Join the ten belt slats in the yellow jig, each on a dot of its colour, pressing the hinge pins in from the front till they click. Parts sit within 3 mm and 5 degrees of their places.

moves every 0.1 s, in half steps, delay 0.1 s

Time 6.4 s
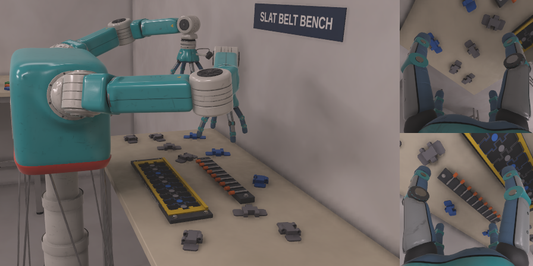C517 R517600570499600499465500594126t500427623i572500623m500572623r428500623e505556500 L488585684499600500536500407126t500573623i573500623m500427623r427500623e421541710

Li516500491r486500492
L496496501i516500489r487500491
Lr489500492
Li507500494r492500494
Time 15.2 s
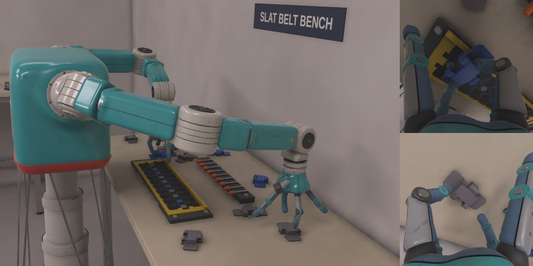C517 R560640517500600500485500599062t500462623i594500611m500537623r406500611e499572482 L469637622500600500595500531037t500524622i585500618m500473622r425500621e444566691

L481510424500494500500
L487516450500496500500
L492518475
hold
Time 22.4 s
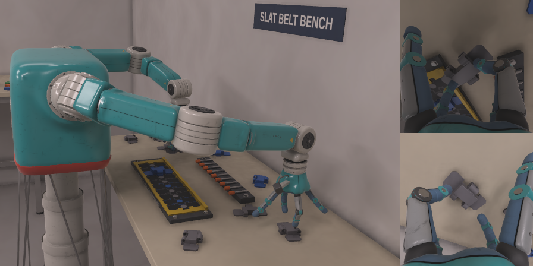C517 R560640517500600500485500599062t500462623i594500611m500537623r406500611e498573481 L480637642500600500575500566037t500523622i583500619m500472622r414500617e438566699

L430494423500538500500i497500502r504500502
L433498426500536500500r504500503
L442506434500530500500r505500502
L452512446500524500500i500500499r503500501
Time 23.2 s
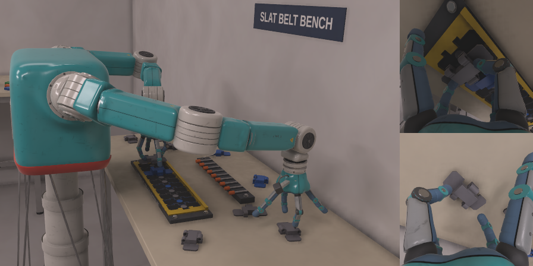C517 R560640517500600500485500599062t500462623i594500611m500537623r406500611e499573481 L461640620499600500593500536037t500523622i579500620m500472622r422500620e445570689

hold
L498496501499500498500
hold
hold
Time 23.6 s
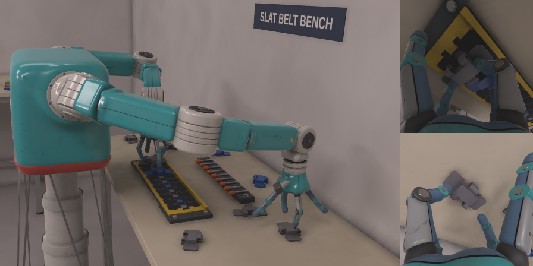C517 R560640517500600500485500599062t500462623i594500611m500537623r406500611e498573481 L461640621500600500593500536037t500523622i577500621m500472622r424500621e445570689

L503506497498502501500
L505514494
L505516494
L505512494
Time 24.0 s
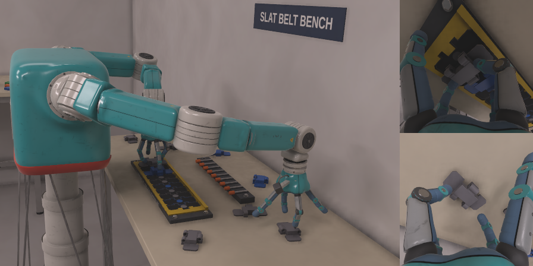C517 R560640517500600500485500599062t500462623i594500611m500537623r406500611e498573481 L461642620500600499594500535037t500523622i577500621m500472622r424500621e445571689

L504506492
hold
L501498497
hold
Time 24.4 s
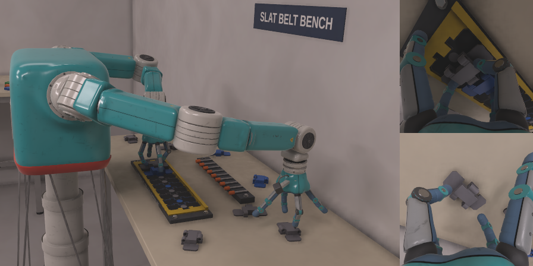C517 R560640517500600500485500599062t500462623i594500611m500537623r406500611e498573481 L462644619500600499594501535037t500523622i577500621m500472622r424500621e446573688

L503498497
L503498497
L504498492
L503500489
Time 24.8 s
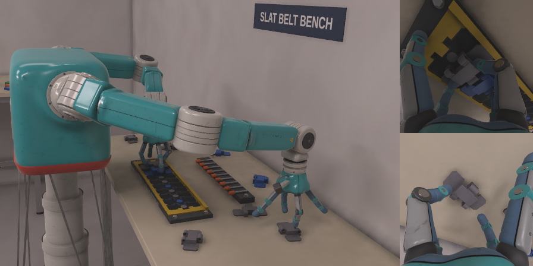C517 R560640517500600500485500599062t500462623i594500611m500537623r406500611e498573481 L463644619500600499594501535037t500523622i577500621m500472622r424500621e446573687

L503502489
L502502493
L501500496
L500500494
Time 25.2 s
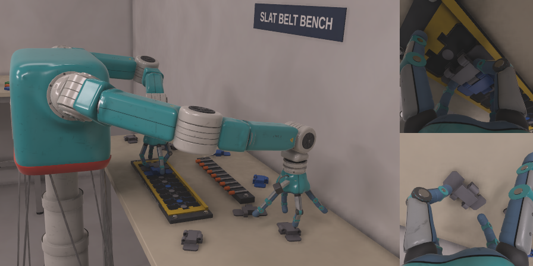C517 R560640517500600500485500599062t500462623i594500611m500537623r406500611e498573481 L464645617500600499594501535037t500523622i577500621m500472622r424500621e447574685

L501502496
hold
L500500500
Lt500475486i499500501m500538476
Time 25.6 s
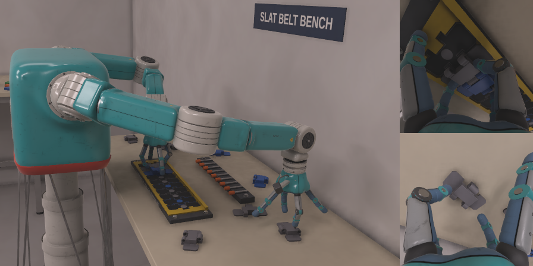C517 R560640517500600500485500599062t500462623i594500611m500537623r406500611e498573481 L464646616500600499594501535037t500523622i577500621m500472622r424500621e447574685

L500498500
L500498500
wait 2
Lt500487494m500522491
L500496500t500501500m500501500
Lt500501500m500499500
L500496500t500502500m500498500
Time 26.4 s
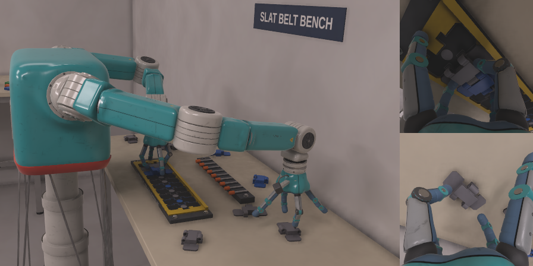C517 R560640517500600500485500599062t500462623i594500611m500537623r406500611e498573481 L464645616500600499594501535039t500524622i576500622m500471623r424500621e447574685

Lt500503500m500497500
L498494501t500510500i506500497m500493500r494500497
L498492501t500511500i512500493m500491500r489500494
L498492501m500495500r488500493
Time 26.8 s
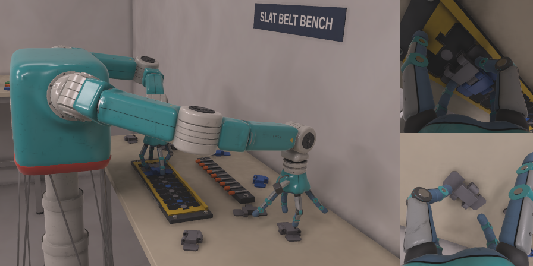C517 R560640517500600500485500599062t500462623i594500611m500537623r406500611e498573481 L464645617500600499594500535048t500529623i577500622m500467623r423500621e447574685

L497492499t500504500i511500493r489500493
L497490499i511500492r491500493
L497484499r492500494
L499476504i505500496
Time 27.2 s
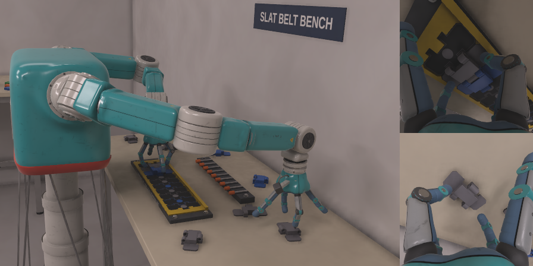C517 R560640517500600500485500599062t500462623i594500611m500537623r406500611e498573481 L464644617500600499594500535062t500537623i591500613m500462623r410500613e447573685

L500468519
L502462539500502500500r499500499
L506470567500504500500i501500499e467470550
L508482587500506500500e454472562
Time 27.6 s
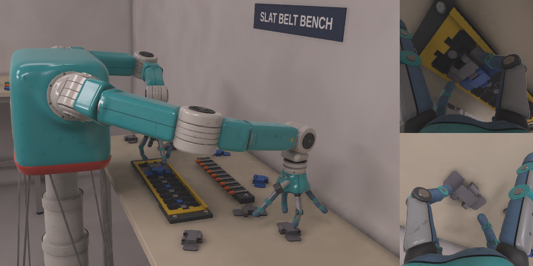C517 R560640517500600500485500599062t500462623i594500611m500537623r406500611e498573481 L464638621500600499594500534062t500537623i596500609m500462623r404500609e445569690

L507492598500508500500
L508496600500508500500
L511496601502508499500
L511498601502508499500
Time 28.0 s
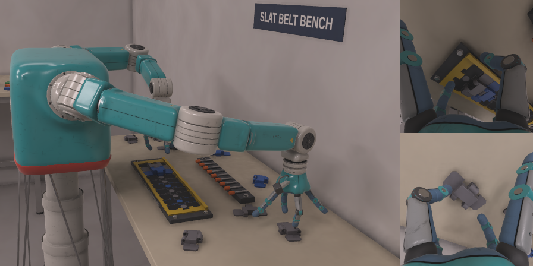C517 R560640517500600500485500599062t500462623i594500611m500537623r406500611e498573481 L466636641500600499596500529062t500537623i595500610m500462623r404500609e434564704

L511498601500510500500
L511498601500510500500
L510500600502508499500
L509504596502506499500
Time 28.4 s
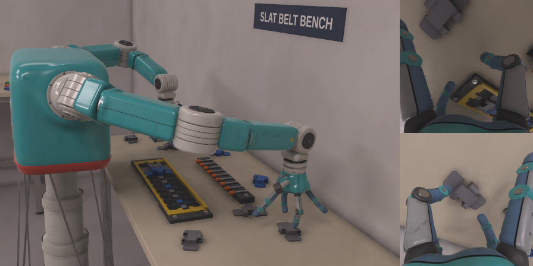C517 R560640517500600500485500599062t500462623i594500611m500537623r406500611e498573481 L469636663500600499597500523062t500537623i595500610m500462623r404500609e421562714

L508516579500506500500
L506528559e480504510
L502528533500502500500
L500520515502502499500
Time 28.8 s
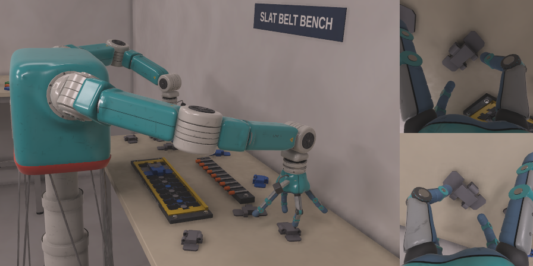C517 R560640517500600500485500599062t500462623i594500611m500537623r406500611e498573481 L471640680500600499598500519062t500537623i595500610m500462623r404500609e414562718

L499512503
hold
hold
hold
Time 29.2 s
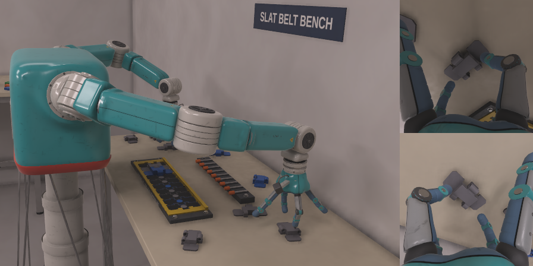C517 R560640517500600500485500599062t500462623i594500611m500537623r406500611e498573481 L471643682500600500598500518062t500537623i595500610m500462623r404500609e414563718

L496512499t500496500m500505500
L494526502500498500500
L494526502t500496500m500505500
L497516499t500496500m500505500
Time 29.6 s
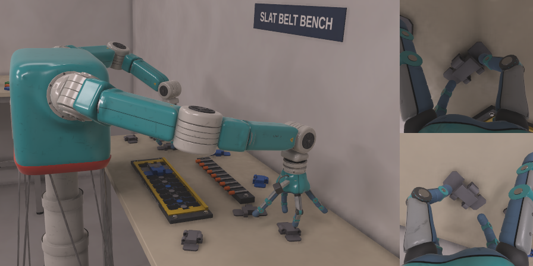C517 R560640517500600500485500599062t500462623i594500611m500537623r406500611e498573481 L471647682500600500598500519055t500534623i595500610m500465623r404500609e414565718

Lt500496500m500505500
L498500501t500496500m500505500
Lt500496500m500505500
Lt500496500m500505500
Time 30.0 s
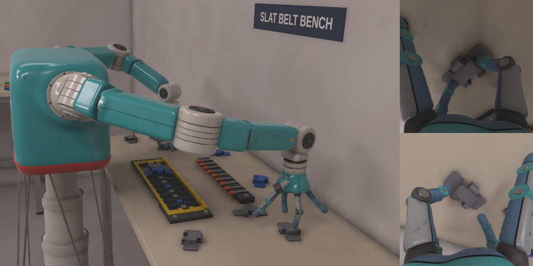C517 R560640517500600500485500599062t500462623i594500611m500537623r406500611e498573481 L471649682500600500598500519045t500529623i595500610m500471623r404500609e414566718

Lt500496500m500505500
Lt500496499m500507498
Lt500486494i499500501m500522490r504500503
L499496498t500476488i496500503m500534480r505500504
L499486498t500474485i494500505m500536476r505500504
L499472496500502500500t500473485i494500504m500536477r505500504
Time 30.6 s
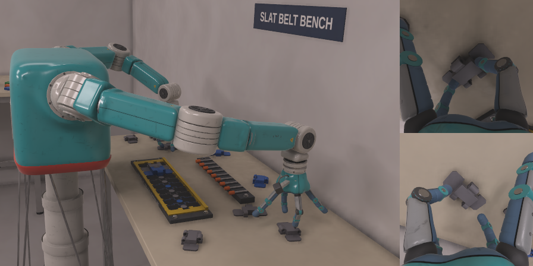C517 R560640517500600500485500599062t500462623i594500611m500537623r406500611e498573481 L471649682500600500598500519038t500526622i594500611m500475622r407500611e414566718

L497456484500514500500i495500504r505500504
L498444465500528500500t500474486i494500504r506500504
L499450444500544500500i494500504r506500504
L499466429500556500500i496500502r506500504
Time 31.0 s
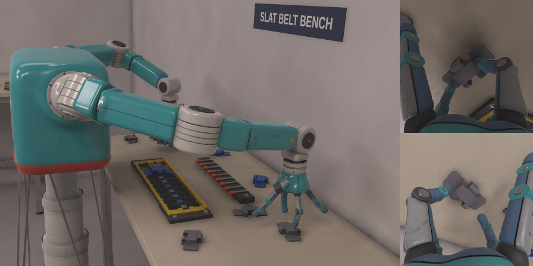C517 R560640517500600500485500599062t500462623i594500611m500537623r406500611e498573481 L471641679500600500600500509037t500525622i587500616m500475622r412500615e414563717

L498480427500564500500i497500502r506500503
L499490429500564500500i497500502r506500503
L500494433500564500500i496500502r506500503
L499496435500564500500i498500501r505500502e540496473
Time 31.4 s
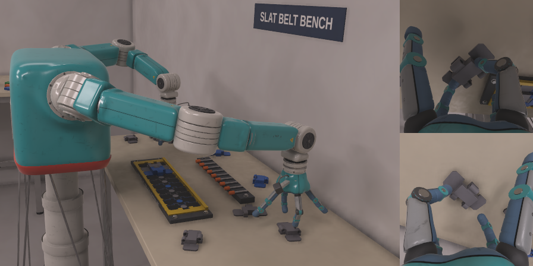C517 R560640517500600500485500599062t500462623i594500611m500537623r406500611e498573481 L471636664500600500594500465037t500525622i582500619m500475622r420500619e422562713

L498498438500564500500
L498498438500564500500i499500501r502500501
L498498440500564500500
L499496442500562500500
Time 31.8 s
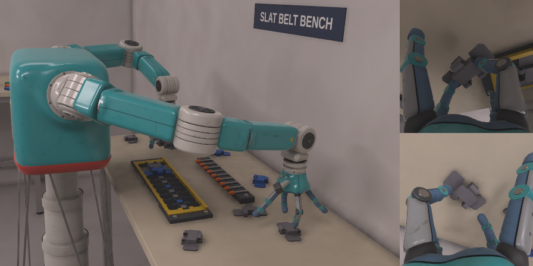C517 R560640517500600500485500599062t500462623i594500611m500537623r406500611e498573481 L471636650500600500567500426037t500525622i580500620m500475622r425500621e430562707

L499496444500562500500i502500499
L499498444500564500500
L499498444500564500500i503500498
L499498442500564500500i503500498
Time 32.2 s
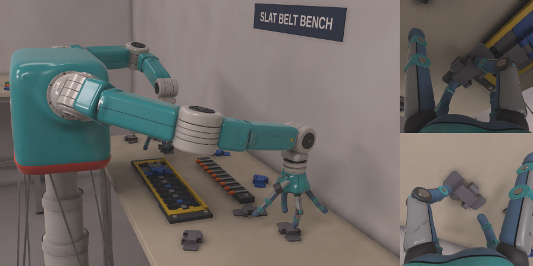C517 R560640517500600500485500599062t500462623i594500611m500537623r406500611e498573481 L471636638500600500526500403037t500525622i581500620m500475622r425500622e438563700

L499496442500564500500
L498496440500564500500i500500499
L498496440500564500500
L498498440500564500500i498500501
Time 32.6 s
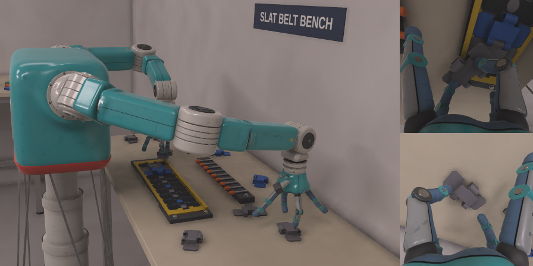C517 R560640517500600500485500599062t500462623i594500611m500537623r406500611e498573481 L471636626500600500478500402037t500525622i583500619m500475622r425500622e445563691

L497498436500564500500i495500503
L498498434500564500500e530496441
L499496429500564500500
L500498427500562500500
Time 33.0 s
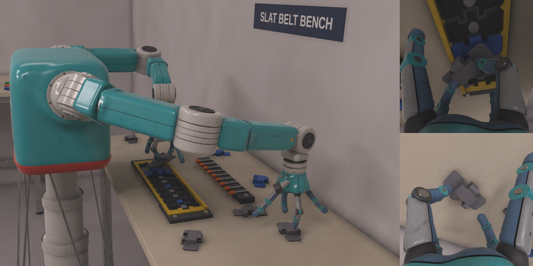C517 R560640517500600500485500599062t500462623i594500611m500537623r406500611e498573481 L470636612500600500436500424037t500525622i579500621m500475622r425500622e451563679

L498504427500558500500
L499510435499548498500
L499514456499534498500
L499516477500520500500
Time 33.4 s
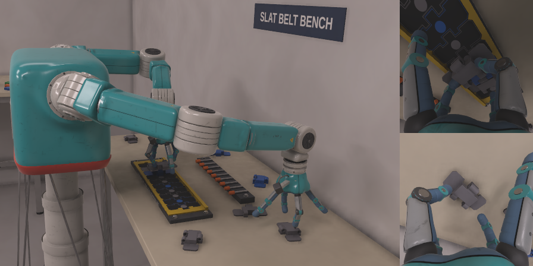C517 R560640517500600500485500599062t500462623i594500611m500537623r406500611e498573481 L471637597500600500410500457037t500525622i577500622m500475622r425500622e456565665

L498512492500508500500
hold
hold
hold
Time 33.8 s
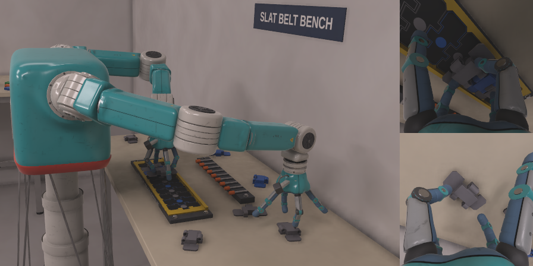C517 R560640517500600500485500599062t500462623i594500611m500537623r406500611e498573481 L471640594500600500406500465037t500525622i577500622m500475622r425500622e456566662

Li507500496r493500497
Li511500493r485500491
Li512500492r485500491
Li512500492r487500491
Li511500491r489500491
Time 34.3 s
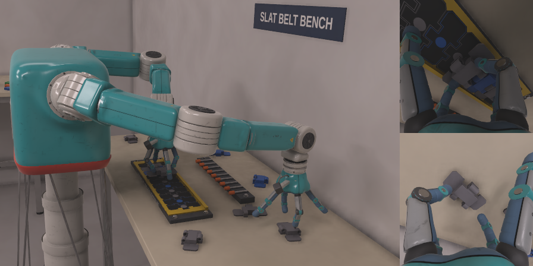C517 R560640517500600500485500599062t500462623i594500611m500537623r406500611e498573481 L470640594500600500406500465037t500525622i586500616m500475622r413500616e456566662

Li509500492
hold
Li505500495
hold
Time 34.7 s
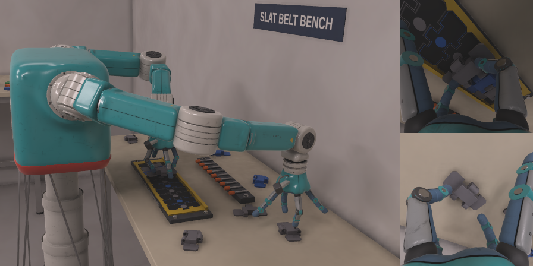C517 R560640517500600500485500599062t500462623i594500611m500537623r406500611e498573481 L470640594500600500406500465037t500525622i595500610m500475622r403500607e456566662

hold
L498506501
L499514504
L498516507
L498512507
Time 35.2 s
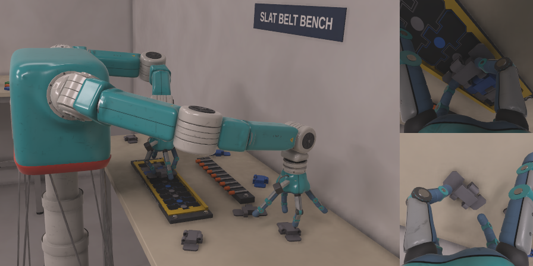C517 R560640517500600500485500599062t500462623i594500611m500537623r406500611e498573481 L470642595500600500406500465037t500525622i597500608m500475622r402500607e456567663

L498506507
hold
L499498504
hold
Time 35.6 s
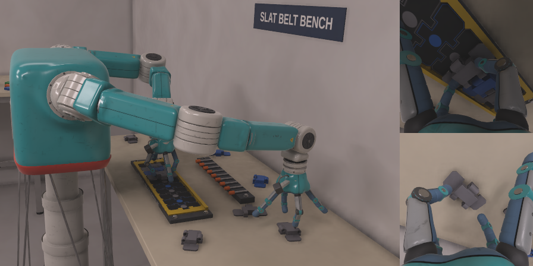C517 R560640517500600500485500599062t500462623i594500611m500537623r406500611e498573481 L470644596500600500406500465037t500525622i597500608m500475622r402500607e456568664

L501498502
L501496502
L498498507
L493500513
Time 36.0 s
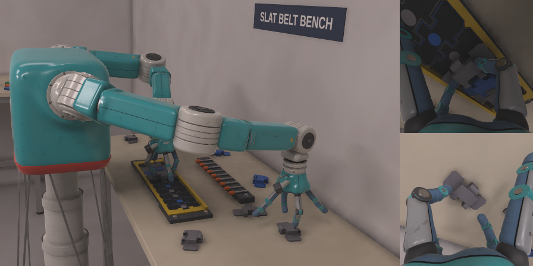C517 R560640517500600500485500599062t500462623i594500611m500537623r406500611e498573481 L471644596500600500406500465037t500525622i597500608m500475622r402500607e456568664

L495502512
L498502507
L497502505
L496502508
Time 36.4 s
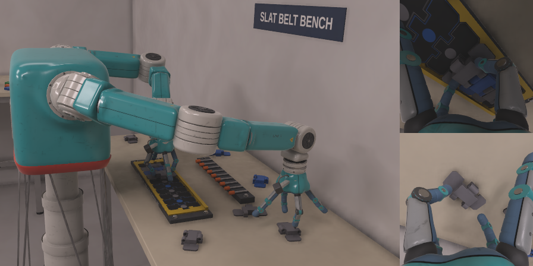C517 R560640517500600500485500599062t500462623i594500611m500537623r406500611e498573481 L470645598500600500406500465037t500525622i597500608m500475622r402500607e455569666

L497502505501500502500
L500502500
hold
L501500497
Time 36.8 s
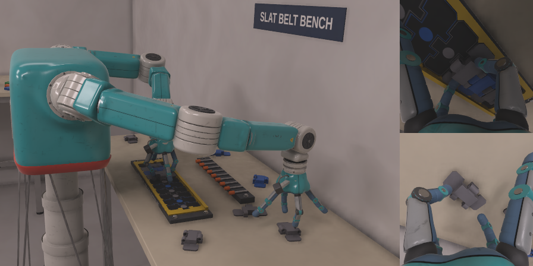C517 R560640517500600500485500599062t500462623i594500611m500537623r406500611e498573481 L470645599499600500406499465037t500525622i597500608m500475622r402500607e455569666

hold
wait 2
Lt500486494i502500498m500520491
L499496498t500499500i501500500m500501500
Lt500501500m500499500
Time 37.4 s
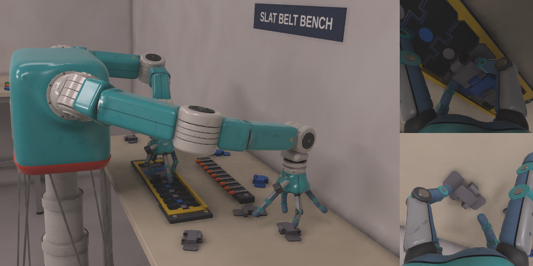C517 R560640517500600500485500599062t500462623i594500611m500537623r406500611e498573481 L470646599499600500406499465038t500526622i597500607m500475622r402500607e455569666

L499496498t500502500m500498500
L499494498t500503500m500497500
Lt500508500i500500501m500491500
L498494501t500509500i499500501m500491500r501500501
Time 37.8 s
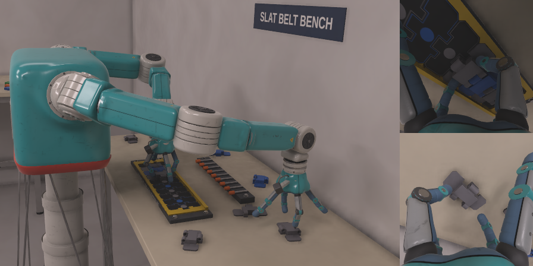C517 R560640517500600500485500599062t500462623i594500611m500537623r406500611e498573481 L470645599499600500406499465044t500529623i597500607m500472623r402500607e455569666

L498494501t500506500
L497492499m500496500
L497490499i502500498r501500501
L498482501i502500498
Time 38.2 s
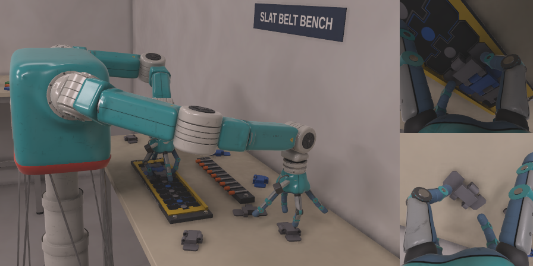C517 R560640517500600500485500599062t500462623i594500611m500537623r406500611e498573481 L470644599499600500406499465060t500537623i594500611m500464623r403500607e455568666

L495474506500498500500
L490466522500492500500
L482462543499486498500
L473470567499478498500i502500498
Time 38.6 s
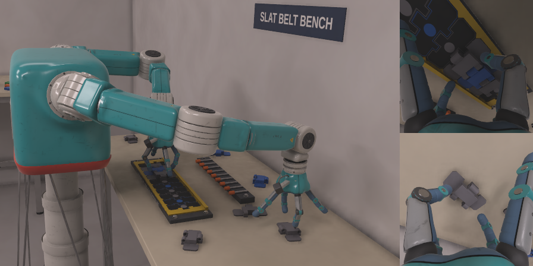C517 R560640517500600500485500599062t500462623i594500611m500537623r406500611e498573481 L469640601499600500407499463061t500537623i593500611m500463623r404500608e455565669

L464484587500470500500
L461494596501464502500
L460498600500460500500i502500498
L460498600500456500500
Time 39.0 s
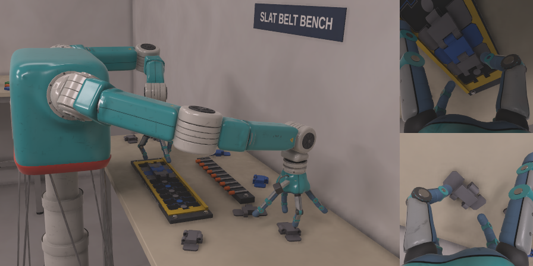C517 R560640517500600500485500599062t500462623i594500611m500537623r406500611e498573481 L463636618500600499417499444061t500537623i593500612m500463623r404500608e448562686

L459498598500454500500i502500498
L461498598500454500500i502500498
L461498598500452500500i502500498
L461498598500452500500e408484566
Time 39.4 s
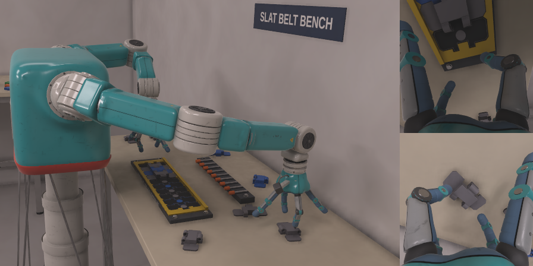C517 R560640517500600500485500599062t500462623i594500611m500537623r406500611e499573481 L455636639500600499440499420061t500537623i591500613m500463623r404500608e432560705

L464496599500450500500e401476560
L468496600501450502500
L471498601501452502500
L466498601502452499500
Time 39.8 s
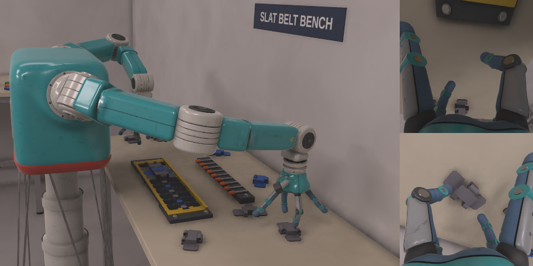C517 R560640517500600500485500599062t500462623i594500611m500537623r406500611e499573481 L447636661500600499473499404061t500537623i590500614m500463623r404500608e411556719

L461498598502454499500
L454498594500456500500
L451498593500458500500
L454500596500460500500
